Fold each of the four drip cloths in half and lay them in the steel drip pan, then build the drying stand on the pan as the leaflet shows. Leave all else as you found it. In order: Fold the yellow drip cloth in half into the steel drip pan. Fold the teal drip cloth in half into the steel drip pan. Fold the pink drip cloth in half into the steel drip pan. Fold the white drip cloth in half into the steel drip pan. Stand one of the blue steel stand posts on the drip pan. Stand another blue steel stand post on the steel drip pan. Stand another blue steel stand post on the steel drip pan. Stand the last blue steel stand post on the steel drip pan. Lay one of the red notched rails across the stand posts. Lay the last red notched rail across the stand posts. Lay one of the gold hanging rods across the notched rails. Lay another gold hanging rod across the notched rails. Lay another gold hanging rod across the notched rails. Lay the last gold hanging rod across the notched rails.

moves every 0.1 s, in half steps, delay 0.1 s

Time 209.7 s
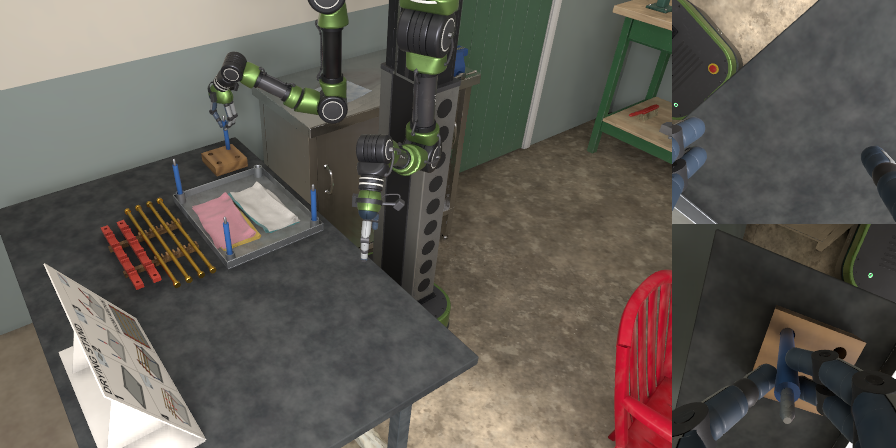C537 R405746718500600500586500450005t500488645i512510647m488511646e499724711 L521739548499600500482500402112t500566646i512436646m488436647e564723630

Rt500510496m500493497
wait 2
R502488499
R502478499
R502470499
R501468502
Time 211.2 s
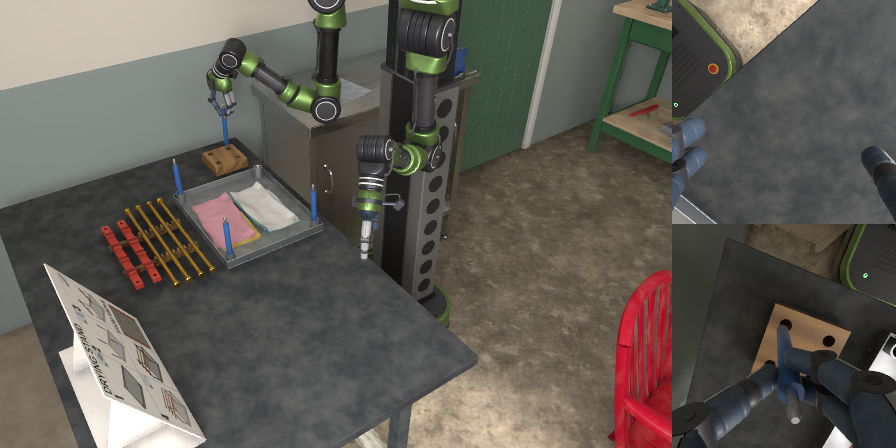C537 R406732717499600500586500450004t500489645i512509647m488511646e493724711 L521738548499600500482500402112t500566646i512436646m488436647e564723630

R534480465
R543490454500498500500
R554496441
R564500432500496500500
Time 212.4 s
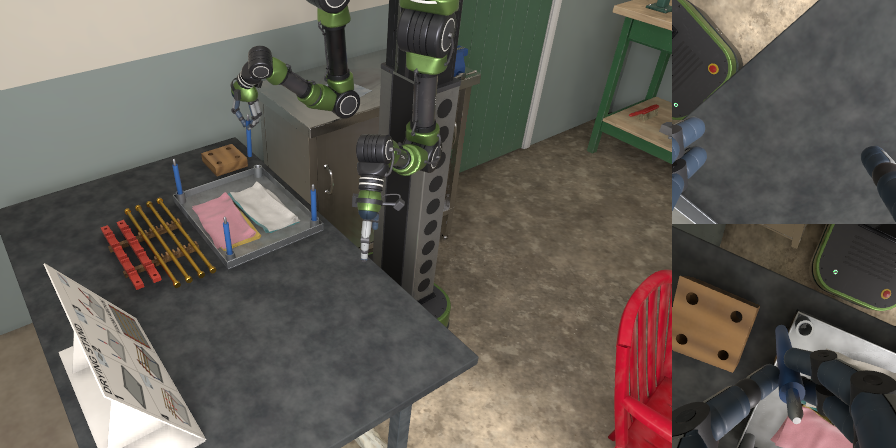C537 R432731687500600501588501453004t500489645i512509647m488511646e507723719 L522739548499600500482500402112t500566646i512436646m488436647e564723630

R520520482
hold
hold
R502500499
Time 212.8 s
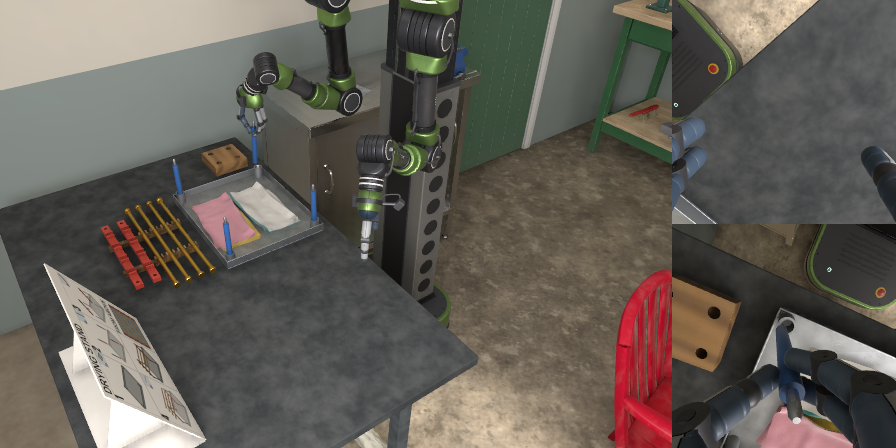C537 R434734685500600500589500454004t500489645i512509647m488511646e509723721 L522738548499600500482500402112t500566646i512436646m488436647e564723630

hold
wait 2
R501500504
R501502504498500499500
R502504506496500495500
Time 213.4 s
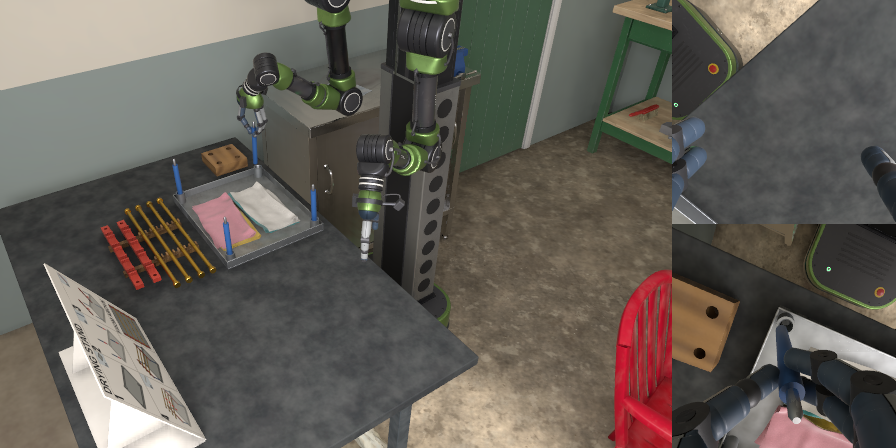C537 R434734685500600500589500454004t500489645i512509647m488511646e509723721 L522739548499600500482500402112t500566646i512436646m488436647e564723630

R501506504496500493500
R501506504496500493500
R501504504
R501502504
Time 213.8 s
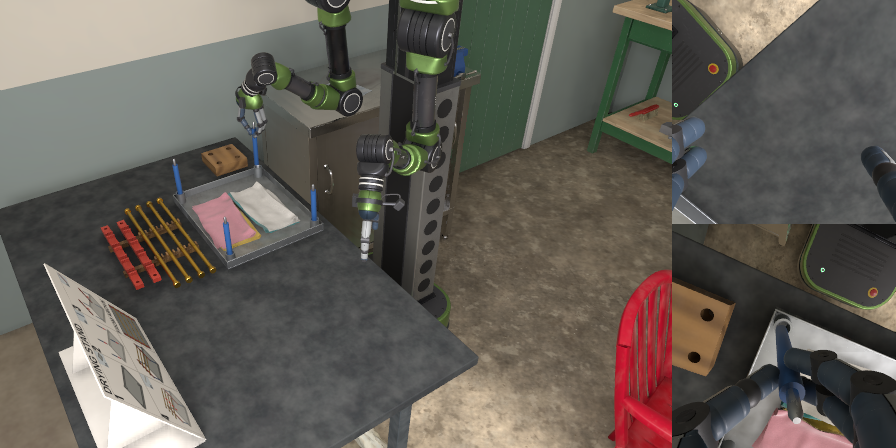C537 R434736685504600498589495454004t500489645i512509647m488511646e509723720 L522739548499600500482500402112t500566646i512436646m488436647e564723630

hold
hold
hold
R501502502499500498500t500512495m500487494
R502506501
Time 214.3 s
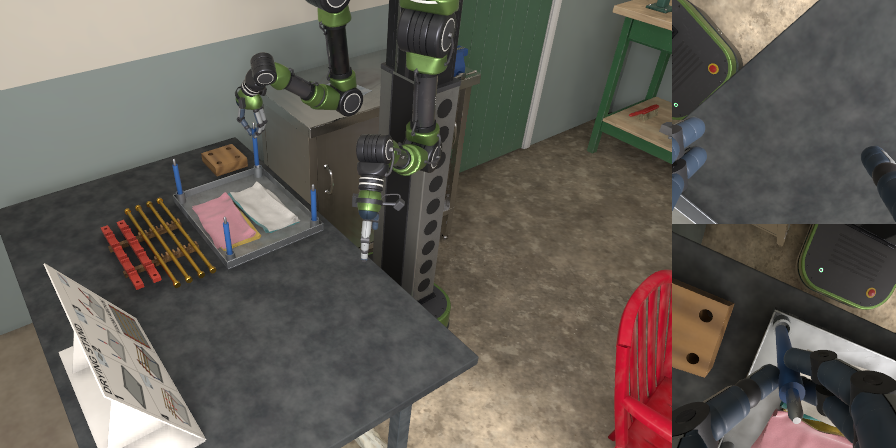C537 R434736686505600498589495454004t500489645i512509647m488511646e509723720 L522739548499600500482500402112t500566646i512436646m488436647e564723630

R502508501
R502510501499500498500
R502512501
R501514502
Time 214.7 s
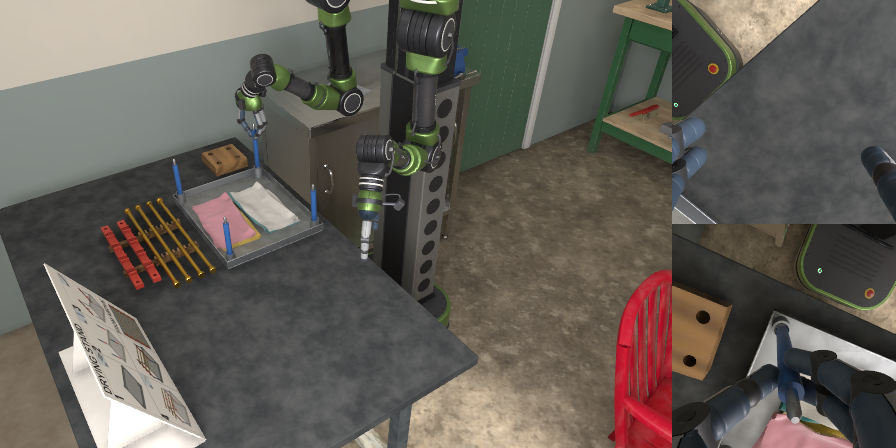C537 R434738686506600497588494454004t500489645i512509647m488511646e510723721 L522739548499600500482500402112t500566646i512436646m488436647e564723630

R501514502
R500516500
R502516499
R502518499
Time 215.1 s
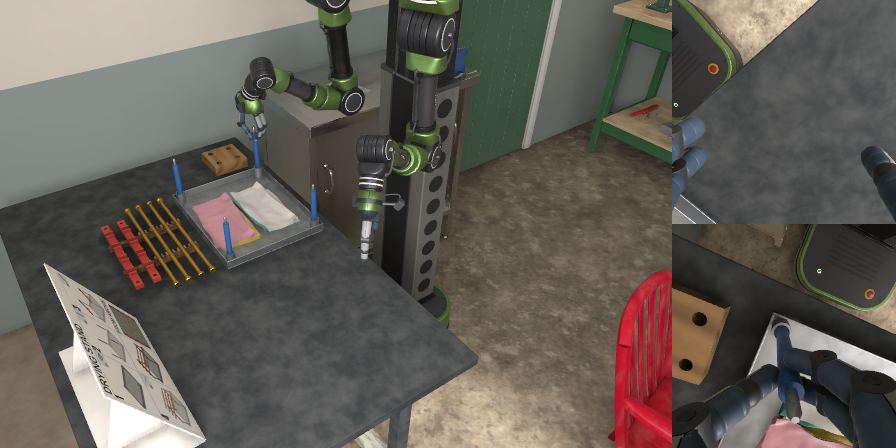C537 R434740686506600497588494454004t500489645i512509647m488511646e511722721 L522739548499600500482500402112t500566646i512436646m488436647e564723630

R502518501
R501516502
R501512502
hold
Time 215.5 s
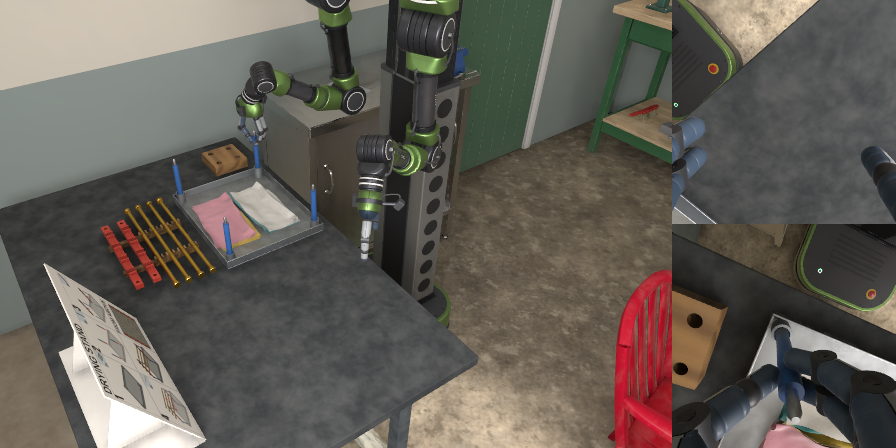C537 R434743686506600497588494454004t500489645i512509647m488511646e512722722 L522739548499600500482500402112t500566646i512436646m488436647e564723630

hold
R502498501
R502498501
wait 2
R501504502
R501508502
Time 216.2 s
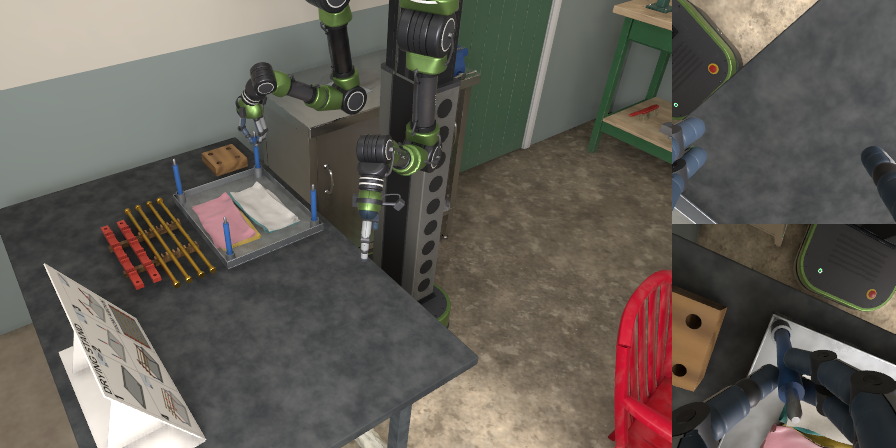C537 R434744686506600497588494454004t500489645i512509647m488511646e512722722 L522739548499600500482500402112t500566646i512436646m488436647e564723630

R501512502
R502510501
R502510501
R502508499
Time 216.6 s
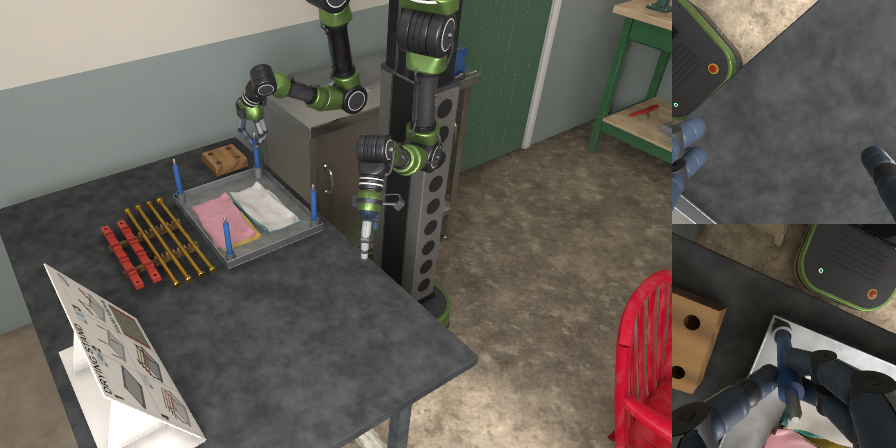C537 R434746686506600497588494454004t500489645i512509647m488511646e513722723 L522739548499600500482500402112t500566646i512436646m488436647e564723630

R500508500
R500508500
hold
hold
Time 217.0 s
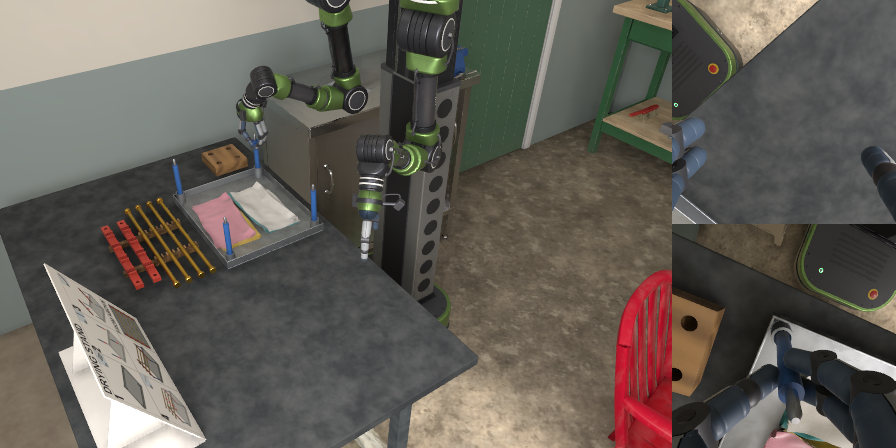C537 R434747686506600497588494454003t500489645i512508646m488511646e513722723 L522738548499600500482500402112t500566646i512436646m488436647e564723630

hold
R501502502
R502500501t500509497i500492497m500490496
Rt500503499i500497499m500497499
Rt500499500i500501500m500501500
Rt500498500i500502500m500502500
Rt500497500i500503500m500503500
R501500502t500496500i500504500m500504500
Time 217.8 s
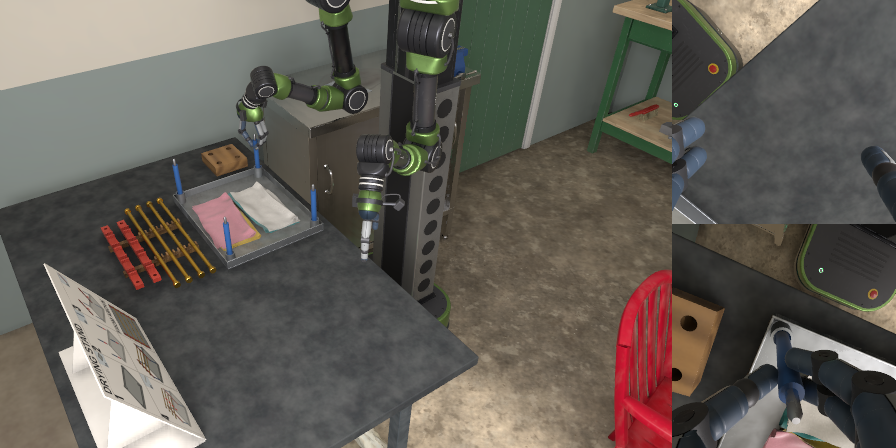C537 R434747686506600497588494454008t500487645i512510647m488514646e514722723 L522739548499600500482500402112t500566646i512436646m488436647e564723630

Rt500487500i500516500m500513500
Rt500487500i500516500m500513500
Rt500490500i500512500m500509500
Ri500505500
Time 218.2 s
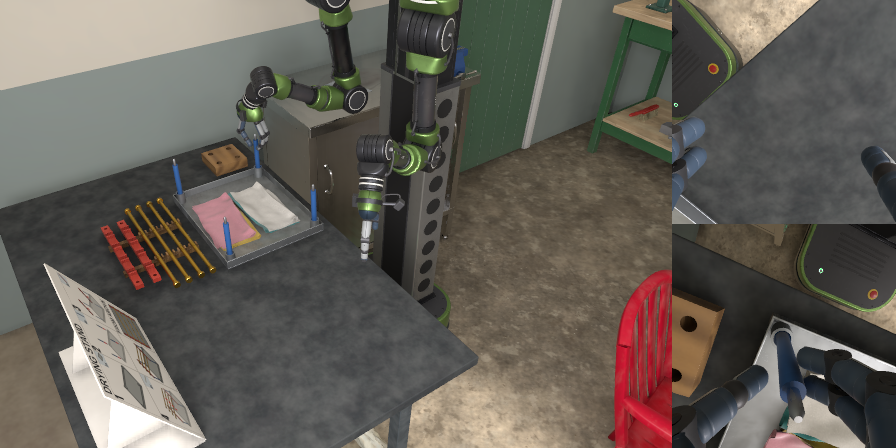C537 R434747686506600497588494454034t500474645i512525647m488525646e514722723 L522738548499600500482500402112t500566646i512436646m488436647e564723630

hold
hold
R501496502
R501482502
R501466502
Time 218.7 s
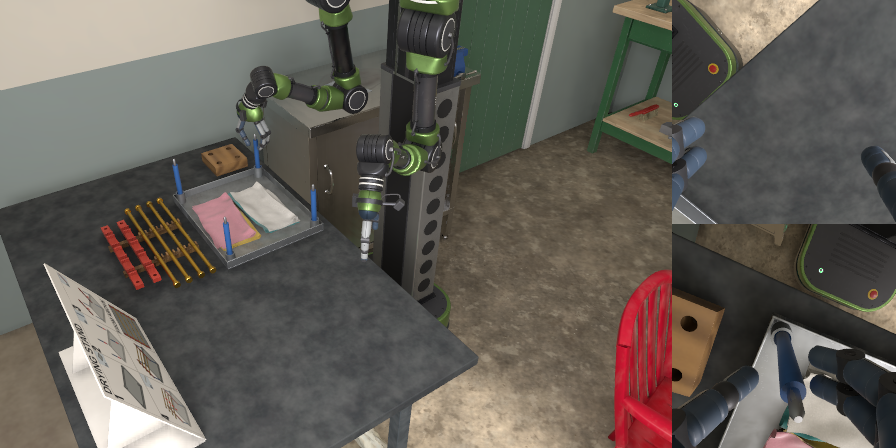C537 R434746686506600497588494454036t500473645i512526647m488526646e513722723 L522738548499600500482500402112t500566646i512436646m488436647e564723630

R501454502
R502450501
R502448501
R502450499
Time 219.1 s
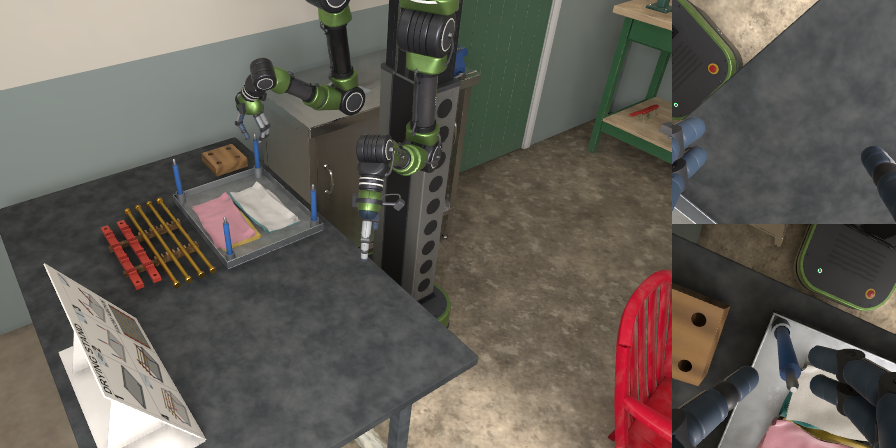C537 R434737686506600497588494454036t500473645i512526647m488526646e510722721 L522739548499600500482500402112t500566646i512436646m488436647e564723630

R500464500
hold
R501492502
hold
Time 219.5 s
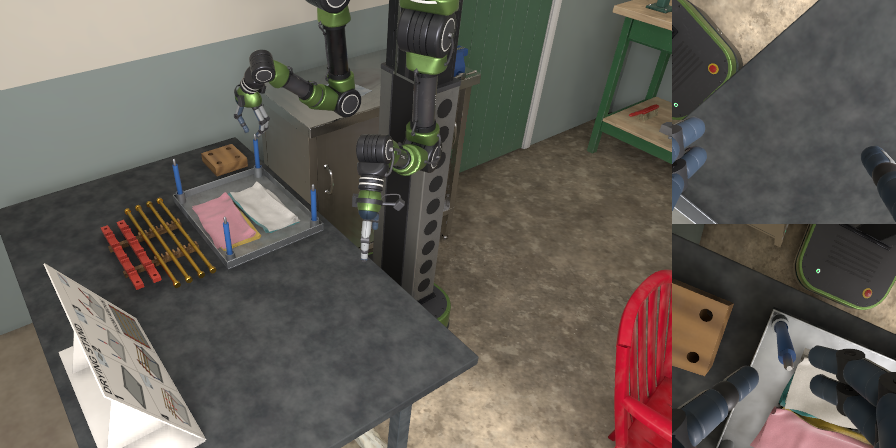C537 R434734686506600497588494454036t500473645i512526647m488526646e507723719 L522739548499600500482500402112t500566646i512436646m488436647e564723630

hold
hold
R497492490501496502500 L500496500
R490484478501494504500 L498494501
R484474465502490506500 L498490499
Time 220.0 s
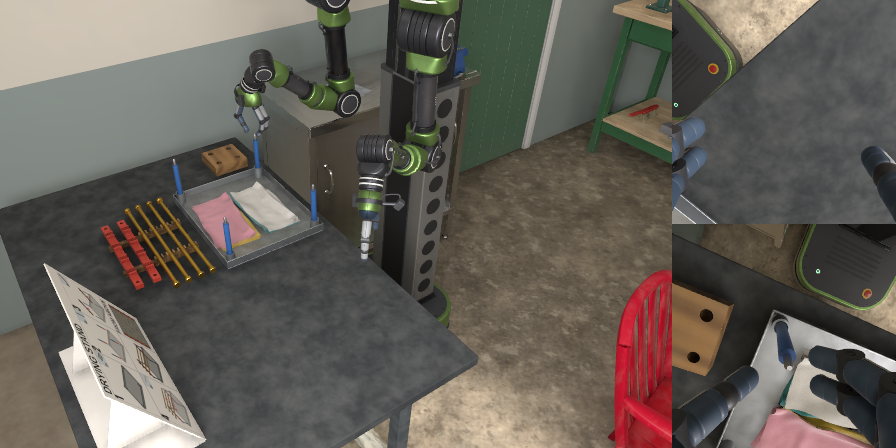C537 R434733684505600498589494455036t500473645i512526647m488526646e506723718 L521738548499600500482500402112t500566646i512436646m488436647e564723630

R478470459502488508500 L498490499
R475470451502486508500 L498488499
R472474446502484508500 L498488499
R468480440502482506500 L498486499
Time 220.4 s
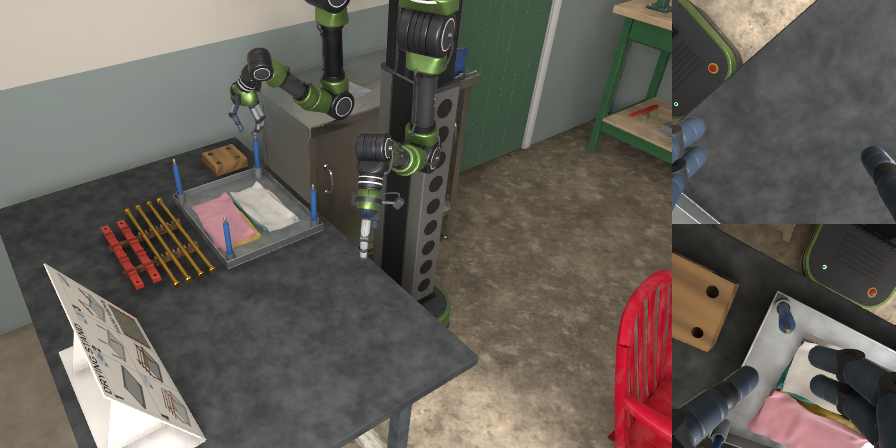C537 R429728677501600500592499462036t500473645i512526647m488526646e499724714 L521737547499600500482500402112t500566646i512436646m488436647e563724628

R465484435501480504500 L498486499
R461486430500478500500 L498486499
R458488425498476501500i500499500 L498486499
R454490420498474501500 L495484497
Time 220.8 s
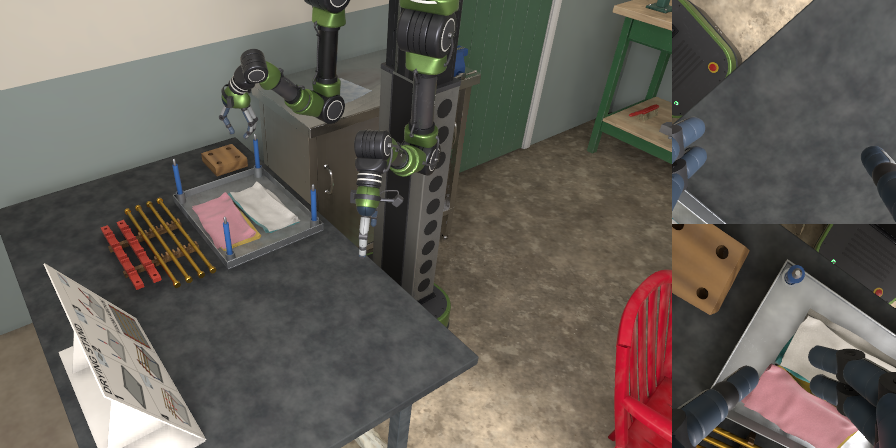C537 R424726667500600500596500471036t500473645i512526647m488526646e490724706 L520735547499600500482500402112t500566646i512436646m488436647e562724627

R453490416498474501500 L495484497
R449490411498472501500 L495482497
R446490407498472501500 L498482499
R444490406498472501500t500503499i500497499m500497499 L496482499
